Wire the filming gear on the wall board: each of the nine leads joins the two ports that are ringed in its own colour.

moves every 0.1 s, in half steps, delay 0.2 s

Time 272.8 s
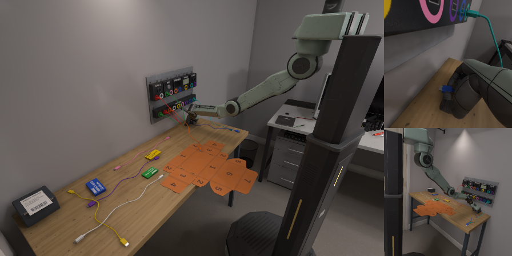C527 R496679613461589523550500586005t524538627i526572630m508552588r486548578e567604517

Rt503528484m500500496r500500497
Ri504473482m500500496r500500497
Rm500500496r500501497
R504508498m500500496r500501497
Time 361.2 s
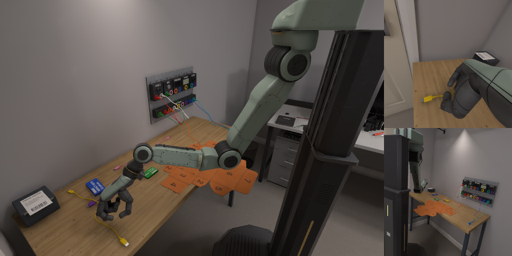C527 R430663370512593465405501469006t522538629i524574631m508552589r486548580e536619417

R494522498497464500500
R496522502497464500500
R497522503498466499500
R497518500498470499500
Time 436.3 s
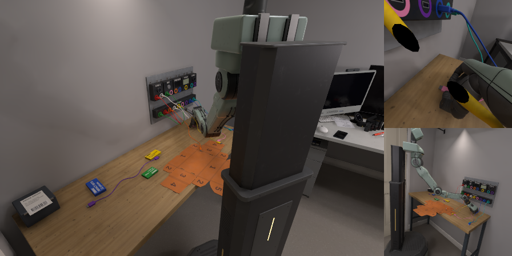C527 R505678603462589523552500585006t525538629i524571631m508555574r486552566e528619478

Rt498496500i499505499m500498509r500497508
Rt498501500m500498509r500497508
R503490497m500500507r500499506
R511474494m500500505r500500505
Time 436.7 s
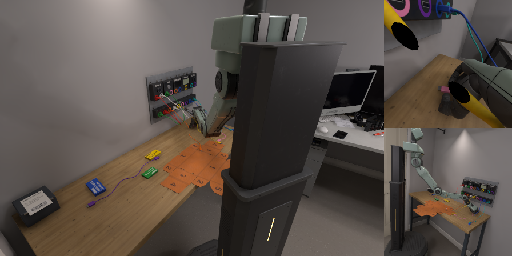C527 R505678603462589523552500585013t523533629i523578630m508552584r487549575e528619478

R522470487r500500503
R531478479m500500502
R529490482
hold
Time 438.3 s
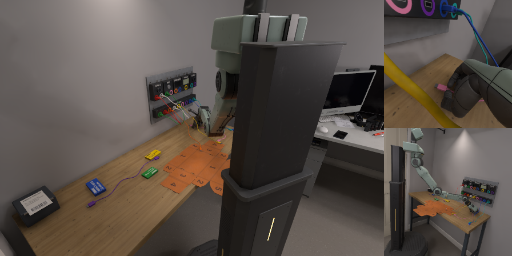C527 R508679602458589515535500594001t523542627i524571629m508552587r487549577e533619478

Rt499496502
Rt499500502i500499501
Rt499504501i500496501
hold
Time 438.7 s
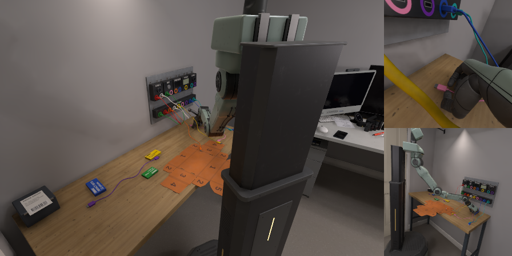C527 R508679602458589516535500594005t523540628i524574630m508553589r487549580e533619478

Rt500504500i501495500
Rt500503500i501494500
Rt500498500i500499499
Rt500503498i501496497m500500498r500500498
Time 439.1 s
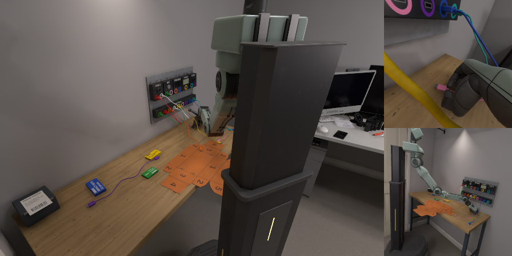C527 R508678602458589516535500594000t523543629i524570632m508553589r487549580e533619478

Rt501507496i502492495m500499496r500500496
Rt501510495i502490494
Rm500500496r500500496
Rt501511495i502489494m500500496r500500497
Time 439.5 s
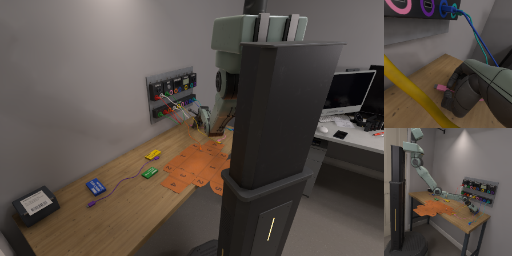C527 R508679602458589516535500594000t523542628i525570631m508552586r487549577e533619478

Rm500500496r500500497
Rt501510495m500500496r500501497
hold
R501502498m500500496r500501497
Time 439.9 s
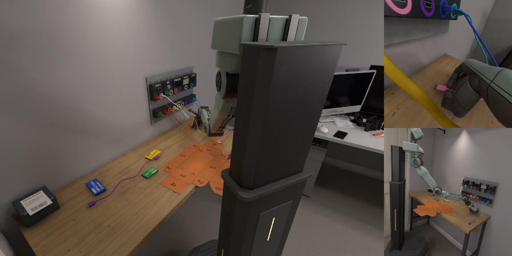C527 R508679602458589516535500594000t523543628i525570631m508552581r487549573e533619478

R507484495500502500500
R516464490500504500500m500501497r500501497
R530448481500514500500t501507497i501492496m500501498r500501497
R539444470500524500500t501508497i501491495m500502498
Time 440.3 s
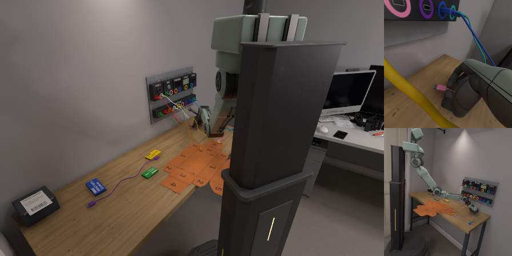C527 R509675601459590516536500593000t523543628i525570631m508552577r487550570e533621476

R544440461500532500500t501509496i501490494r500501499
R549432455502538501500t501510495i501489494
R539422455499536502500
R523412459499526502500t502511495i502488494
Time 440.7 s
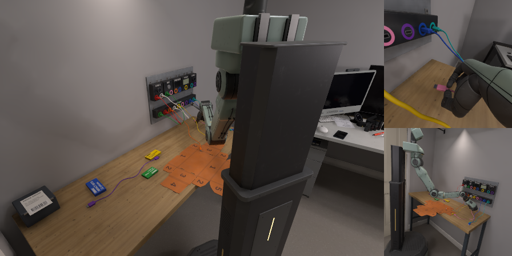C527 R519661594463589526557499582001t523543628i525570631m508554576r487551567e534628467

R501406469500516500500
R480410480
R459424499
R442450521
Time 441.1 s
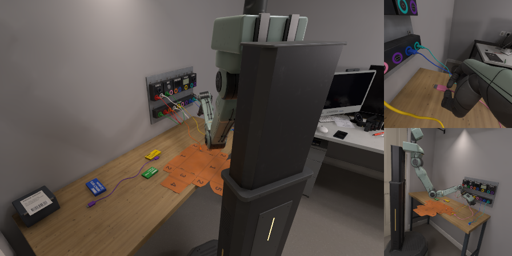C527 R521642586466589532568499573000t522543628i524570631m508554575r487552567e532628465

R435472539t502509496i502490495
R434490546t501508496i501491495
R442498542t501507497i501492496
R454500534500500500500t501508496i501491495
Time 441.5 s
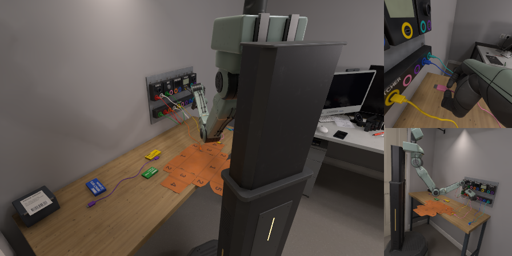C527 R507635593467589531568500574001t523542629i524570632m508554575r487552567e525621474

R470500522t501509495i502490494
Rt501511495i502489494
Rt501509496i502490494
R500500500t501506497i501493496
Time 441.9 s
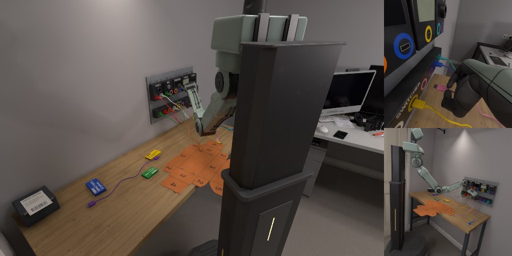C527 R500635599467589531568500574000t522542629i524570632m508554575r487552567e522617478

Rt501505498i501494497
hold
hold
R485500505500504500500
R470498513500506500500
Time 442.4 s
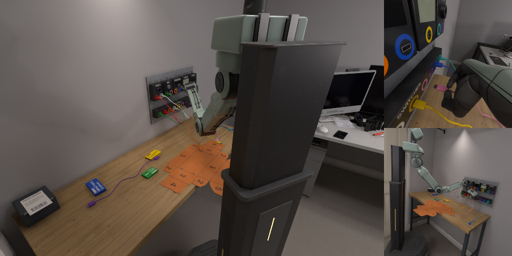C527 R500635599467589531568500574001t522542629i524570632m508554575r487552567e522617478

R473498513
R484498510
hold
hold
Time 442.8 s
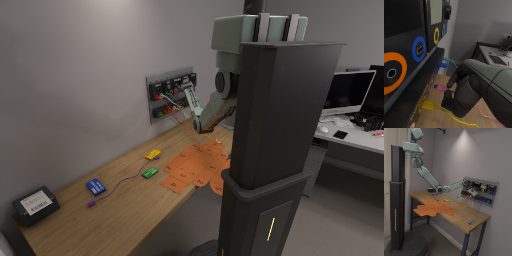C527 R495635601467589531570500572001t522542629i524570632m508554575r487552567e518614481

hold
hold
hold
R499500504
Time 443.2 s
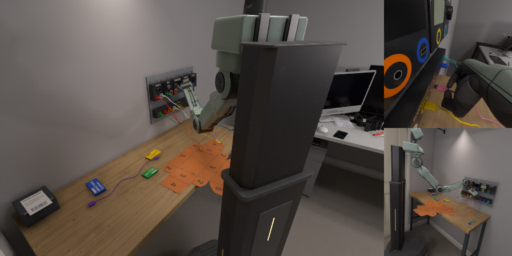C527 R495635601467589532570500572001t522542629i524570632m508554575r487552567e518614481

R498500506
R495498506
R493500505
R495500503
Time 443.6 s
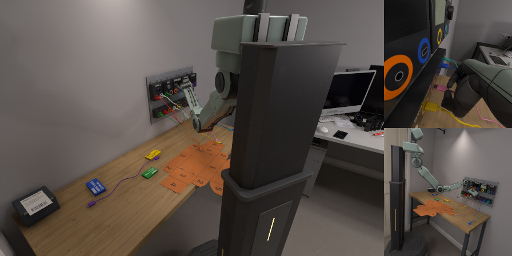C527 R495635602467589532570500572001t522542629i524570632m508554575r487552567e518613481

R495498503t502506497i501493496
R495498503t503507497
R495500503t503508496i502491495
Rt503509496i502490494
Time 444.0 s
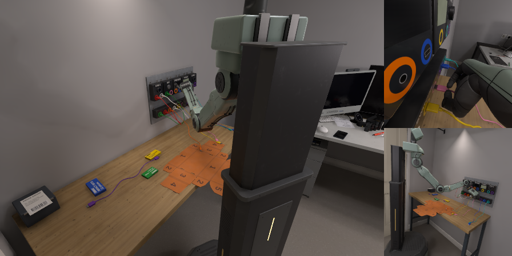C527 R494634603467589532570500572001t522542629i524570631m508554575r487552567e518613482

Rt502511495
Ri502489493
hold
hold
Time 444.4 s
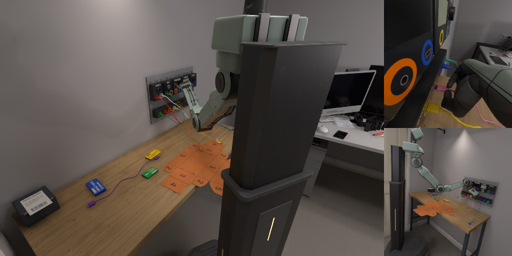C527 R494634603467589532570500572001t522542629i524570631m508554575r487552567e518612482

hold
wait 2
Rt504519490i504482489m500499501r500500501
R494502500t505528482i506474481m500499502
Rt506530480i507472479m500500501
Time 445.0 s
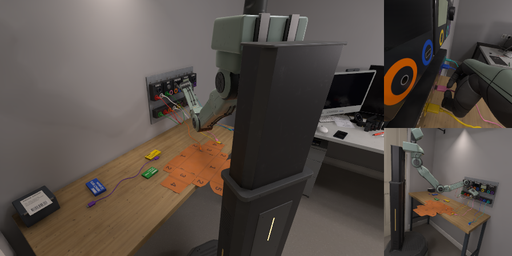C527 R494634603467589532570500572001t522542629i524570631m508554575r487552568e518612482

Rt506531479i507471478
Rm500501499r500500499
R495502503m500500499
hold
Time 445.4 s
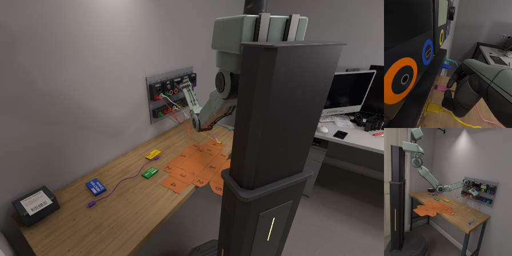C527 R494634603467589532570500572000t522543629i524570632m508554577r487552568e518613482

hold
R495502503493500505500
R495502503489500509500
R490502505492502506500
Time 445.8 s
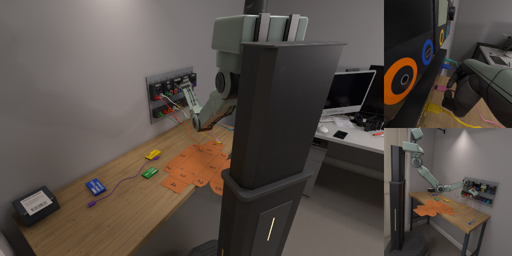C527 R494635603466589530570502572000t521543629i524570632m508554576r487552567e518612483

R486500507
R483500507499502502500
R481500507
R477500509500500500500
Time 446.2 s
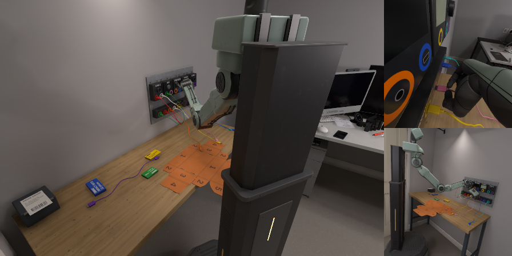C527 R494635603464589528571507570000t520544629i524570632m508554576r487552567e518610485

R475500510
R471500509
R468500509
hold
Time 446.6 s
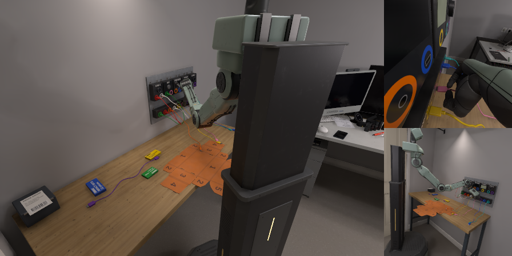C527 R493635604465589528572507569000t518544629i524571632m508554576r487552567e517609485

R468500507
hold
Rt509528480
R469502505
R476502495
R481504486
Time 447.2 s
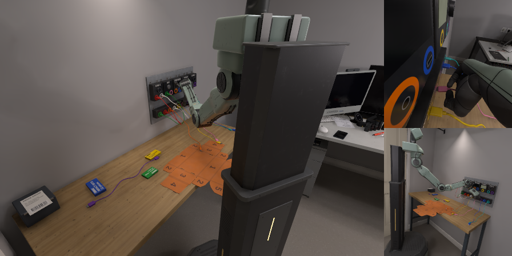C527 R493634604465589528572507569000t517546629i524572632m508554576r487552567e517608485

R485506487
R487504494
R484502497t506520486i506472481
R480502499i506473482
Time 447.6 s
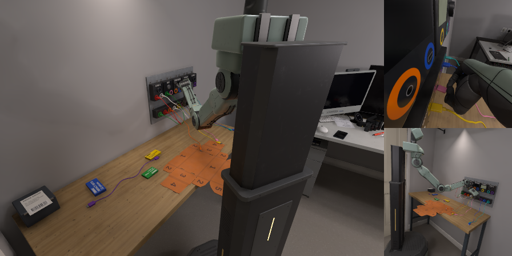C527 R492635603464589529572507569000t520554624i525567629m508554576r487552567e517610484

R479502500
R477504502t506521485i506472481
R473504503
R472504502t507522484
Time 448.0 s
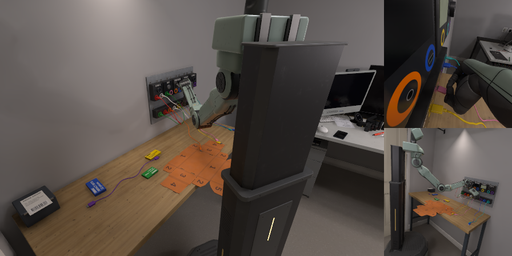C527 R492634604464589528572507569000t520554625i525566629m508554576r487552567e517609485

R472506502
hold
hold
hold
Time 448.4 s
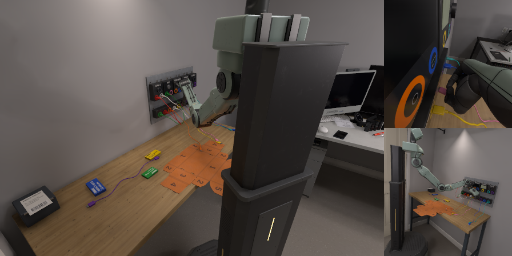C527 R491634605464589528572507569000t520554626i525566630m508554576r487552567e516608486

R490504496t506519486i505474483m500500501r500500501
R500498497500500500500t504506495i503487492m500499506r500498505
R501498496t502490501i499504499m500499510r500497509
R498502493501498498500t502484503i499511501m500498510r500500508
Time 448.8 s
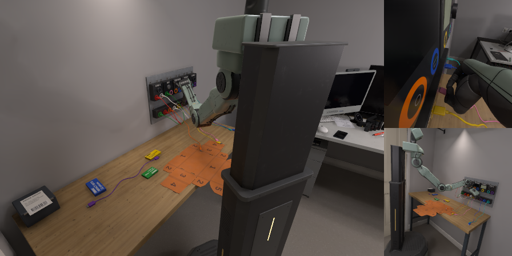C527 R491633605464589528571507570000t520553626i525565630m508554576r487551568e516608486

R506504487504482493500m500501505r500499507
R522506484505470485500t500489503i499508501m500500503r500499504
R522512490504478490500t500494501i500502500m500500503
R511512496t500498500
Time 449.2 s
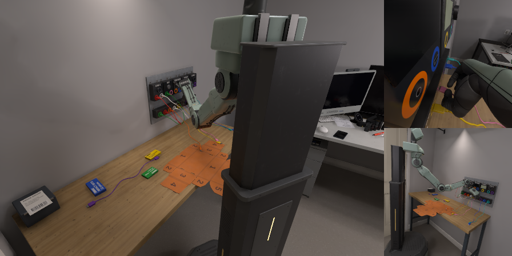C527 R492634603465590527565503576005t522539629i524575631m508553586r487549578e519612483

R503508497500498500500t500501500
hold
R498500499
R498500499
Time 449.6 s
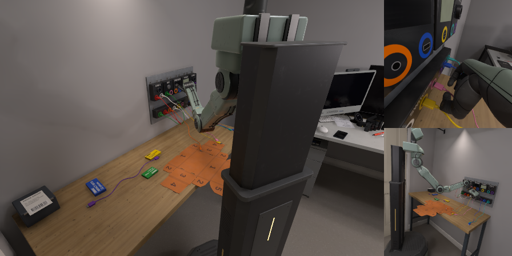C527 R495636602466591525560500580008t523536629i524576630m508552589r487548579e520613482

R497502500t499501500i499498500
R494500500t499504500i500495500
R493500499
Ri500495500
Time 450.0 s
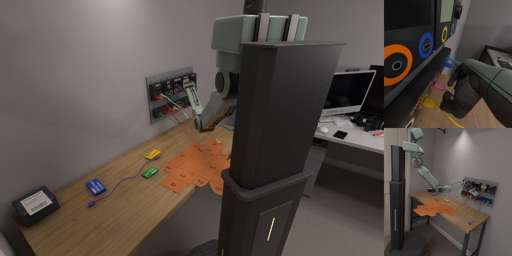C527 R495636602466591525560500580007t522538629i524575630m508552589r487548579e520613482

R497500500t501503500i501495500
Ri501495500
Rt501504500i501495500
Rt500504500i500495500
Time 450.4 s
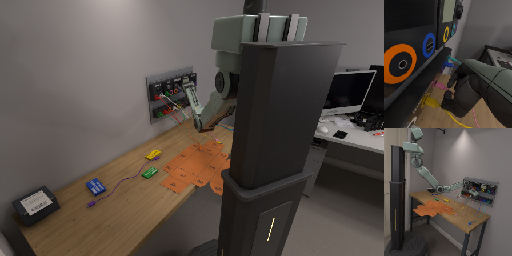C527 R494635601466591525560500580000t522541629i525568631m508552589r487548579e520613482

Rt500504500i500495500
R497500503t500505499i500495499
R495500506t500505499i501495498
R491500508t500502499i500498499
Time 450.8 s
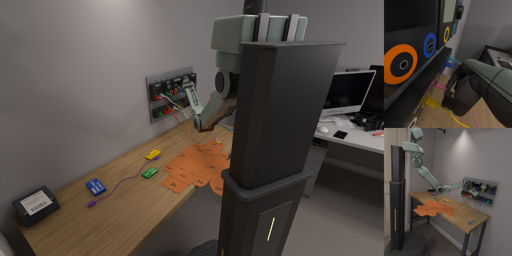C527 R494635602466591525560500580000t522544630i525564631m508552589r487548579e520613482

R488498511t502513493i502488493m500500498r500500499
R485498511t504523485i505479485m500500496r500500497
R485500511t506530478i506473477r500500496
R480500511m500500496
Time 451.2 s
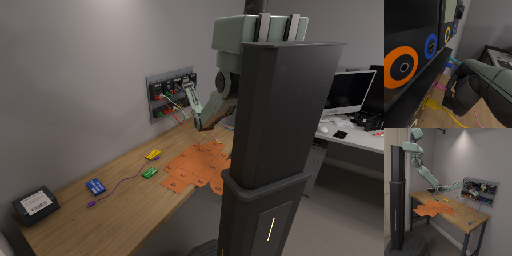C527 R494635603466591526560500580000t522547629i527562630m508552588r487548579e519612483

R475500510i506474479m500500496r500500497
R475500510500498500500t506528480i506474480m500500496r500500497
Rm500500496r500500497
Rm500500496r500501497
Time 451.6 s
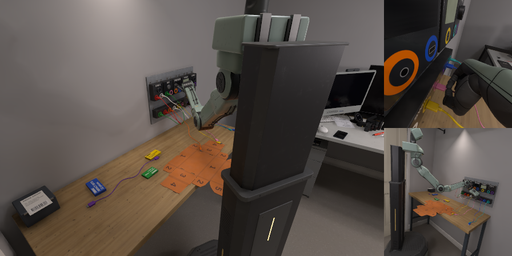C527 R493635604466591526560500580000t521548628i526561629m508552583r487548574e519611484

Rm500500496r500501497
R478500510i506475480
R488500505t504519488i504484488m500500501r500499501
R497502500500500500500t502501497i500503498m500500506r500499506
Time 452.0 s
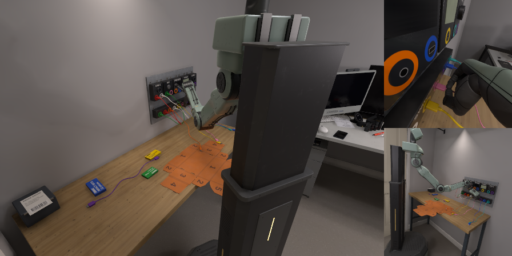C527 R493635604466590525560500580000t521548628i526561629m508552578r487549571e519611484

R501502498t501486500i498518501m500498508r500499507
R503498497t501482502i497520502m499500509r500500507
R512482489t501481503i497519502
R527470478498498499500i499506501m500502504
